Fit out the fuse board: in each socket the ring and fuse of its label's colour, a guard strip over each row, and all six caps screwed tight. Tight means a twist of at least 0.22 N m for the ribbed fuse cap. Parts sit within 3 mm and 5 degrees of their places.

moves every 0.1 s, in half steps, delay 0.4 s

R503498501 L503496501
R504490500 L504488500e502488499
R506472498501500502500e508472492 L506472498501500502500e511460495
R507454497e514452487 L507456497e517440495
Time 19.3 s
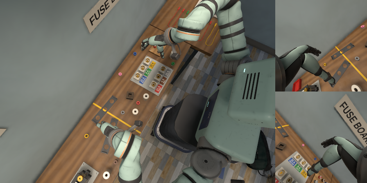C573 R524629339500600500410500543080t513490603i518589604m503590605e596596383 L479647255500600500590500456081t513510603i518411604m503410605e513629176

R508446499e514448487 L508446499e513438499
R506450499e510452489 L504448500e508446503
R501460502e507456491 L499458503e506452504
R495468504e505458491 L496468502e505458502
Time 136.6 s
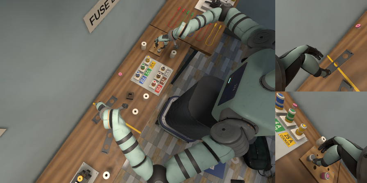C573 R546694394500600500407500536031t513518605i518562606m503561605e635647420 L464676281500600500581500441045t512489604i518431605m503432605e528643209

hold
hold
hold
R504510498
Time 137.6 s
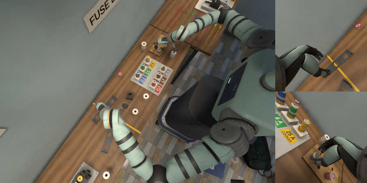C573 R546700393500600500407500536026t513520605i518559606m504560606e635651419 L464676281500600500581500441045t512489604i518431605m503432605e528643209

Rt500500499i500499499m500494499
Rt500508498i500495498m500498499
Rt501515495i499492497m500498498
Rt501516496
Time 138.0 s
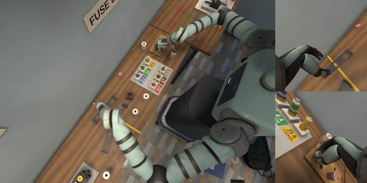C573 R546701393500600500407500536017t513524605i518554606m504554606e635652418 L464676281500600500581500441045t512489604i518431605m503432605e528643209

Rt501514496m500497498
Ri500491497m500496498
R503484501i500490497m500495498
R503468496e492480506
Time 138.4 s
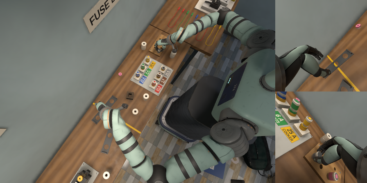C573 R546701393500600500407500536015t513525604i518553605m503553605e635652418 L464676281500600500581500441045t512489604i518431605m503432605e528643209

R506460481t501513496
R509456461t501514496i499490497
R512456433
R516460410
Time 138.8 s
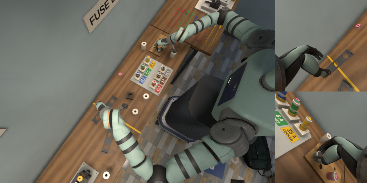C573 R546698393500600500407500536014t513526604i518553606m503553605e635650419 L464676281500600500581500441045t512489604i518431605m503432605e528643209

R516464401t502516495i499489496m501495498
R515468404t502517494i499488496m501494498
R515472417
R514478432
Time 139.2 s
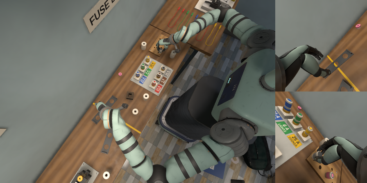C573 R548691382500600500407500536014t512526605i518553606m503553605e629648418 L464676281500600500581500441045t512489604i518431605m503432605e528643209

R510496454
R506514477
R504518491
R504516498
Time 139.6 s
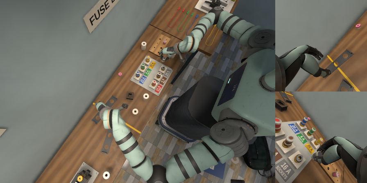C573 R551685362500600500407500536014t512526604i518553606m503553605e617648413 L464676281500600500581500441045t512489604i518431605m503432605e528643209

R503514501
R503512501
hold
R503500501
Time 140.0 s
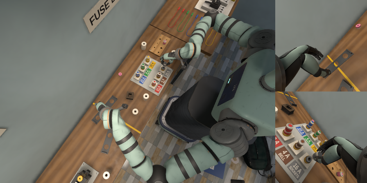C573 R552687357500600500407500536014t513526604i518553606m503553605e615651411 L464676281500600500581500441045t512489604i518431605m503432605e528643209

hold
hold
hold
R504498500
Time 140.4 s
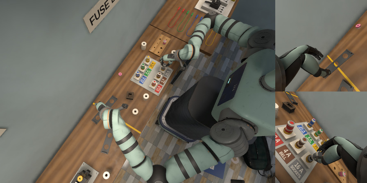C573 R552690357500600500407500536014t513526604i518553606m503553605e616652411 L464676281500600500581500441045t512489604i518431605m503432605e528643209

R504500500499500503500
R504502500498500505500
R505506502
R504508500
R503508501
R503506501
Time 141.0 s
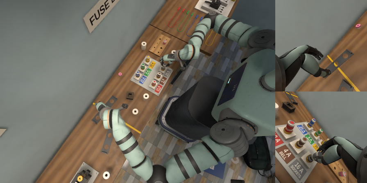C573 R552691357498600499407498536014t513526604i518553606m503553605e617653411 L464676281500600500581500441045t512489604i518431605m503432605e528643209

R503506501
R502504499
hold
R503498501
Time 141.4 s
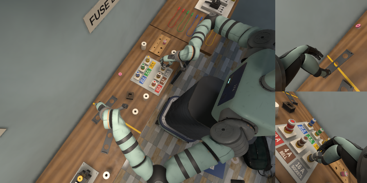C573 R552693357498600499407498536014t513526604i518553606m503553605e618654411 L464676281500600500581500441045t512489604i518431605m503432605e528643209

hold
hold
Rt501509498i499494498m500497499
R504500500t500499500i500499500m500499500
Ri500501500m500501500
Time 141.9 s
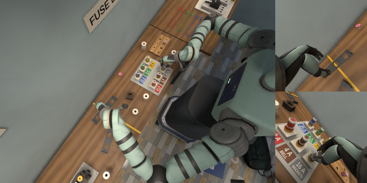C573 R552694357498600499407498536014t513526604i518553606m503553605e618655411 L464676281500600500581500441045t512489604i518431605m503432605e528643209

Rt500499500i500502500m500502500
Rt500499500i500502500m500503500
Rt500498500i500503500m500503500
Ri500501500m500501500
R500486500t500494500i500506500m500506500 L496496505
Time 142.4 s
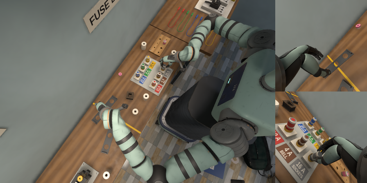C573 R552694357498600499407498536018t512524605i518555606m503555606e618655411 L464676281500600500581500441045t512489604i518431605m503432605e528643209

R500470500t500489500i500510500m500510500 L486498512
R507462514t500488500i500512500m500512500 L473512521
R519460531 L461528530
R533466553 L468552526
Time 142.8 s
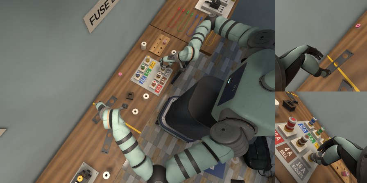C573 R552692357498600499407498536026t512520605i518559606m503559606e618655411 L463676282500600501581500441045t512489604i518431605m503432605e527644210

R545474576501502497500 L485574515
R550476586 L497578506
R552476590 L503570501
R552476590 L504556498500502500500
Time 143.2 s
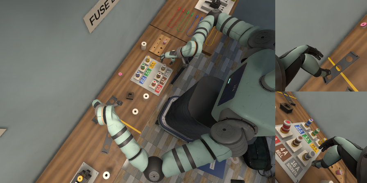C573 R557685366498600499407498536046t512510605i518569606m503569606e624648416 L456685287501600500581500441045t512489604i518431605m503432605e524648219

R552476590 L502540499
R550478589501500497500 L503526501
R548478586 L503518501
R542480571 L502514499
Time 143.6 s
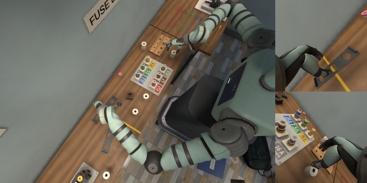C573 R567681384499600499407499536047t512510605i518569606m503569606e647638424 L455699287501600500580500440045t512489604i518431605m503432605e526656221

R534482556 L501510497
R523486540 L501504497
R515492524 L502500499
R507496512
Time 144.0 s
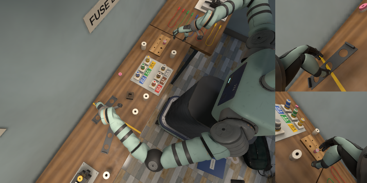C573 R578676403500600500407500536047t512510605i518569606m503569606e667623423 L456705288501600500580500440045t512489604i518431605m503432605e527658222

hold
hold
hold
hold
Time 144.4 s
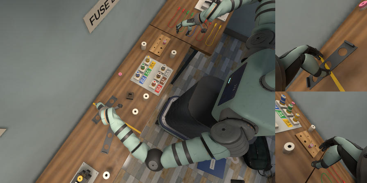C573 R580675408500600500407500536047t512510605i518569606m503569606e672617421 L455705288501600500580500440045t512489604i518431605m503432605e527659223

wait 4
L502508499
L502518499
L502520499
L501516497
L501508497
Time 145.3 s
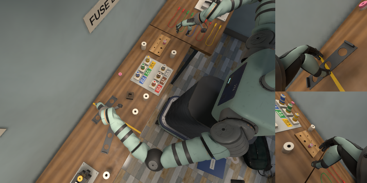C573 R580675408500600500407500536047t512510605i518569606m503569606e672617421 L455706288501600500580500440045t512489604i518431605m503432605e527659223

hold
hold
R501498497 L502500499t500496500i500503500m500503500
Lt500494500i500505500m500505500
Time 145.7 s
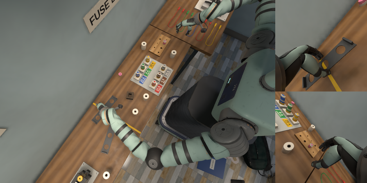C573 R580675408500600500407500536047t512510605i518569606m503569606e672617421 L455710288500600501580500440045t512489604i518431605m503432605e528660224

hold
Lt500495500i500505500m500505500
Lt501500500i500505500m500499500
Li500505500m500499500
Lt500497500i500502500m500501500
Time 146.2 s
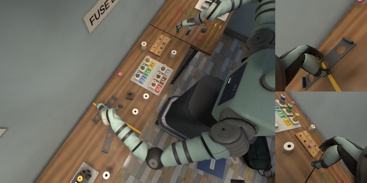C573 R580675408500600500407500536047t512510605i518569606m503569606e672617421 L455710288500600501580500440039t512486605i518434605m503435605e528660224

Lt500491499i500504499m500503500
hold
Li500505499m500503499
Lm500504499
Lt501495499i500504499
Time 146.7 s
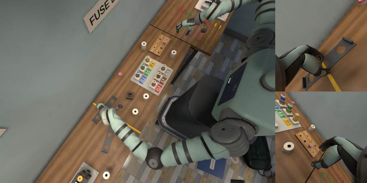C573 R580675408500600500407500536047t512510605i518569606m503569606e672617421 L455710288500600501580500440037t513486605i518436606m503436605e528660224

Lt501494499i500504500m500503500
hold
L502500499
L502498499
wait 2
L504496498
hold
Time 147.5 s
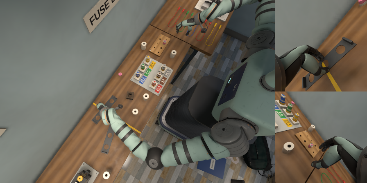C573 R580675408500600500407500536047t512510605i518569606m503569606e672617421 L455710288500600501580500440030t513482604i518440605m503438605e528660224

L502490499
L502480499
L502466499
L506452503
L519434519501498502500
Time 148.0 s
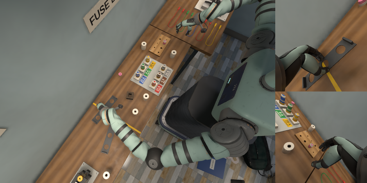C573 R580675408500600500407500536047t512510605i518569606m503569606e672617421 L455709288501600500580500440030t513482604i518440605m503438605e528660223

L532424535500496500500
L549440553
L560460570500498500500
L565474576500496500500
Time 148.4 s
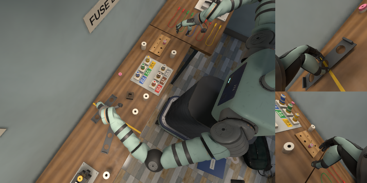C573 R580675408500600500407500536047t512510605i518569606m503569606e672617421 L458697291500600501581501441030t513482604i518440605m503438605e527656222

L568482577e494516544
L568486577500498500500
L568484577500498500500
L568484577502498499500
